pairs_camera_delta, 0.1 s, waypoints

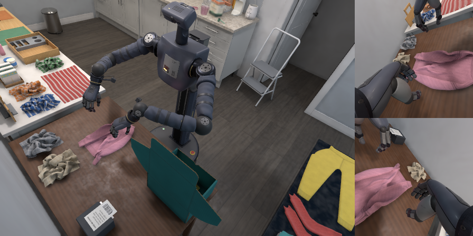R -483 -62 1250, -11 70 71, -31 65 -69, 37, tips 15 21 124, 21 72 125, 4 73 125, -13 73 121, -28 75 109. L -305 80 1159, -11 69 71, 99 5 11, 36, tips 14 -21 124, 21 -72 125, 4 -72 125, -13 -73 122, -28 -75 110. Base. Camera 1057, 11 -70 -71

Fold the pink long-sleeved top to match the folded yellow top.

R: position x=+2 y=+2 z=+0 rotation rx=+0.1 ry=-0.1 rz=-0.2 grip=+6 thumb thumb_x=+0 thumb_y=-4 thumb_z=+0 index index_x=+0 index_y=+5 index_z=+0 middle middle_x=+0 middle_y=+5 middle_z=+0 ring ring_x=+0 ring_y=+5 ring_z=+0 little little_x=+0 little_y=+5 little_z=+0 | L: position x=+0 y=+0 z=+0 rotation rx=+0.0 ry=+0.1 rz=+0.1 grip=+5 thumb thumb_x=+1 thumb_y=+4 thumb_z=+0 index index_x=+0 index_y=-4 index_z=+0 middle middle_x=+0 middle_y=-4 middle_z=+0 ring ring_x=+0 ring_y=-4 ring_z=+0 little little_x=+0 little_y=-4 little_z=+0 | base forward=+0 left=+0 turn_left=+0.0
